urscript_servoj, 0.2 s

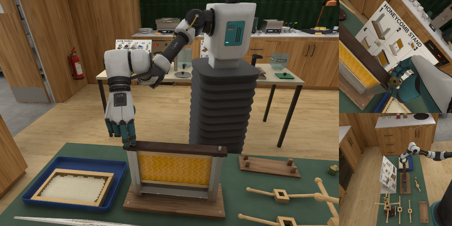R joints 34 41 86 43 -84 -5, 550 -475 252, 0 0 -100, 100 6 0, 23, tips 15 29 124, 24 67 125, 6 68 125, -10 41 62, -21 39 56. Torso joints 414. Base. Camera 1013 -396 599, -86 7 -50, 9 100 -2
servoj([0.5975, 0.7124, 1.5091, 0.7477, -1.4706, -0.0896])
rq_move(195)
set_thumb([0.015, 0.029, 0.124])
set_index([0.024, 0.067, 0.125])
set_middle([0.006, 0.068, 0.125])
set_ring([-0.010, 0.041, 0.062])
set_little([-0.021, 0.039, 0.056])
set_torso([0.414])
set_base([0.000, 0.000, 0.0000])

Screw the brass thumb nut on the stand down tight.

servoj([0.5904, 0.5785, 1.5621, 0.3239, -1.5465, 0.3517])
rq_move(237)
set_thumb([0.017, 0.048, 0.117])
set_index([0.023, 0.058, 0.122])
set_middle([0.005, 0.057, 0.121])
set_ring([-0.010, 0.041, 0.059])
set_little([-0.020, 0.040, 0.055])
set_base([0.000, 0.000, -0.0005])
